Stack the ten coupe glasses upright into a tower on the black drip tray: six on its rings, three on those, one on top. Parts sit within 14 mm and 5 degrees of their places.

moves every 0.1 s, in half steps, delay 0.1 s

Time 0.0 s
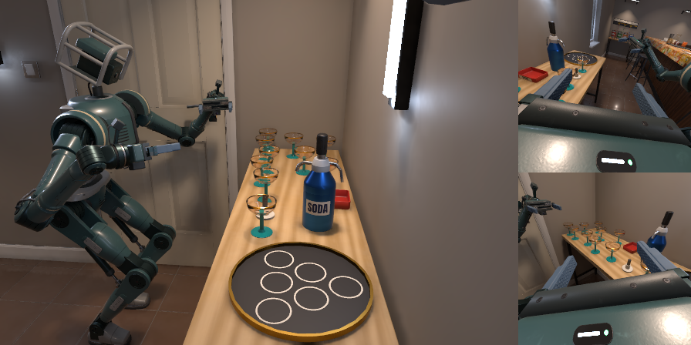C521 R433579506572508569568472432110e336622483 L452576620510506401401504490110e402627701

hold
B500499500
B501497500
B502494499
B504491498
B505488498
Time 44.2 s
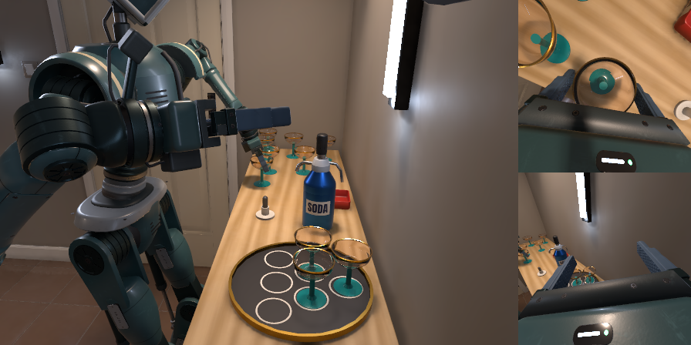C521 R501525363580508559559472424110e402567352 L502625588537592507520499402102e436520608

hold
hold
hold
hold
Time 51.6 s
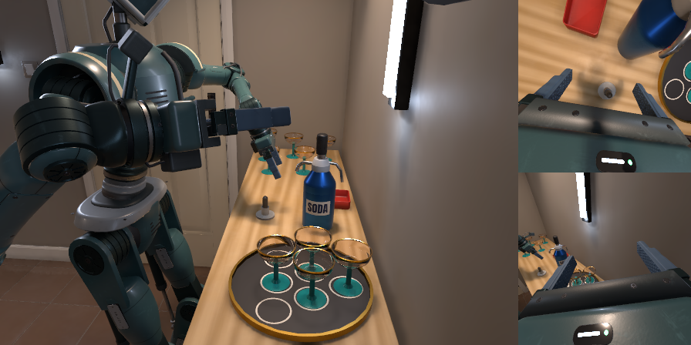C521 R501525363580508559559472424110e402567352 L514606531540592498495500400110e469538601

L490494616500492500500
L486492616501492498500
L482492615501494498500e392456507
L482492615500494500500
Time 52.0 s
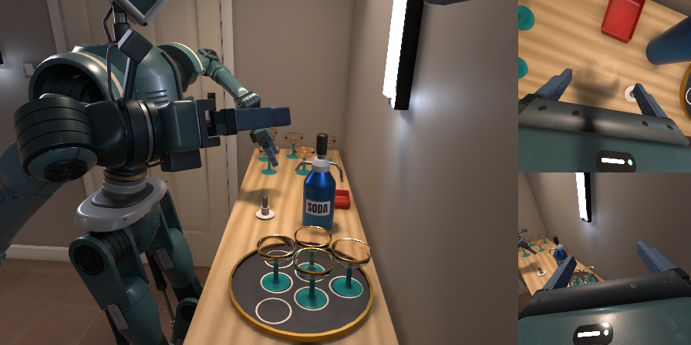C521 R501525363580508559559472424110e402567352 L511605559541591500500500400110e438524609

L483492613500494500500
L480492614502494501500
L478492613502494501500
L478494613500494500500e449472486
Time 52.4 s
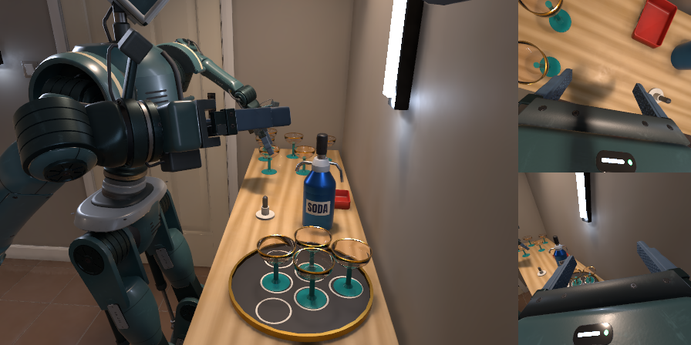C521 R501525363580508559559472424110e402567352 L508603583542591502505500400110e423516606

L480498614500494500500e464482488
L483504613500494500500e477488492
L488516606e496498498
L493528595500496500500e505514504
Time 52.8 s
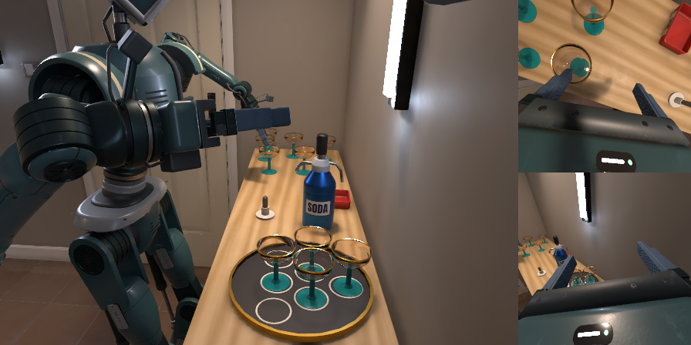C521 R501525363580508559559472424110e402567352 L504603604542591503509500400110e418513605

L501542566
L508548536
L509534515
L505518504
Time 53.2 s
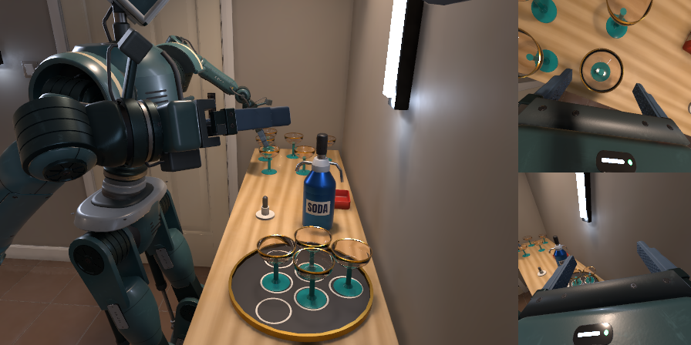C521 R501525363580508559559472424110e402567352 L504611620542591504511499401110e422517607

hold
hold
hold
L510522502
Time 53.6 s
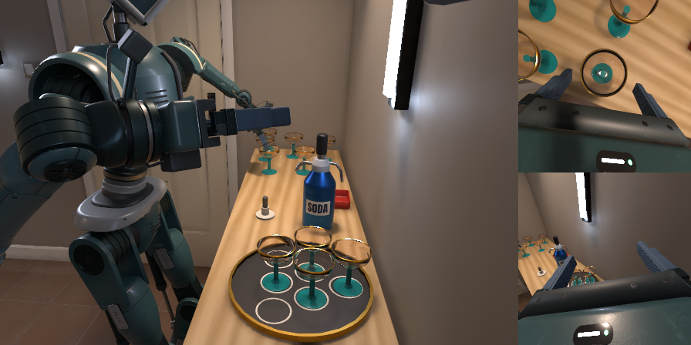C521 R501525363580508559559472424110e402567352 L504613620542591504511500401110e423518607

L520544504
L527556503
L525552502500498500492
L516534503
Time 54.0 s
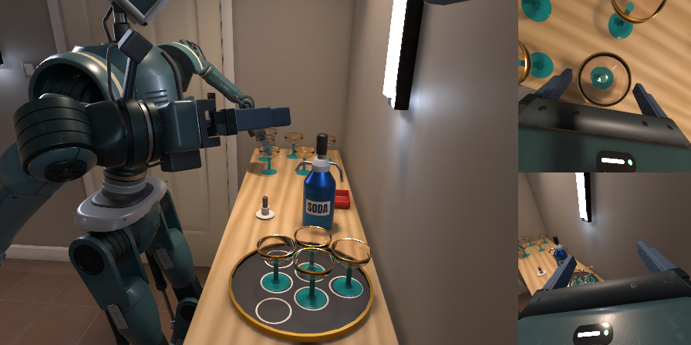C521 R501525363580508559559472424110e402567352 L509622621542591504511500401110e432522608

L507516503
L502506501
hold
hold
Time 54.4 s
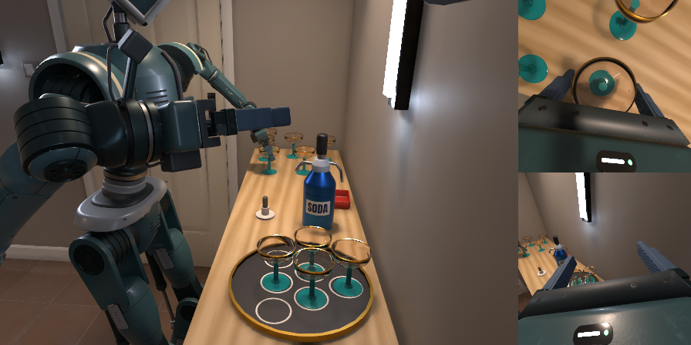C521 R501525363580508559559472424110e402567352 L510625621542591505512500401102e435523609

L500498500500500500482
hold
L500500500
hold
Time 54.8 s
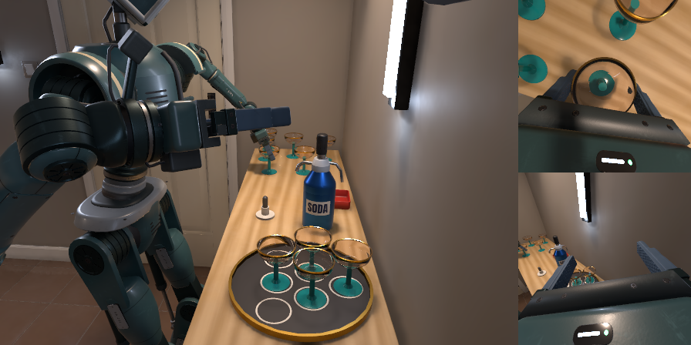C521 R501525363580508559559472424110e402567352 L510625621542591505512500401091e434523609

hold
hold
L500480500
L500458496500502500500
L501436478500506500500
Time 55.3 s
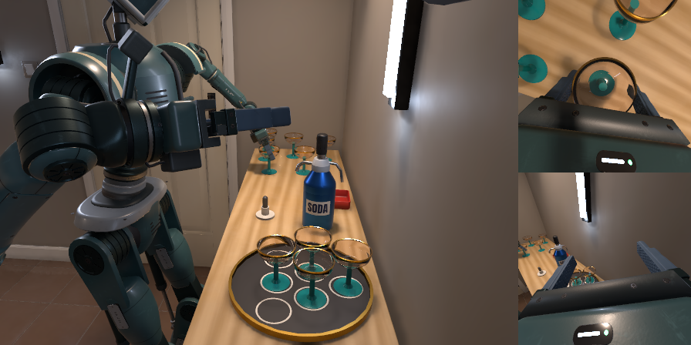C521 R501525363580508559559472424110e402567352 L510622621542591505512500401090e432522608

L504426456500510500500e457480494
L505430430500516500500e461486494
L508442407501522498500
L508454394501524498500
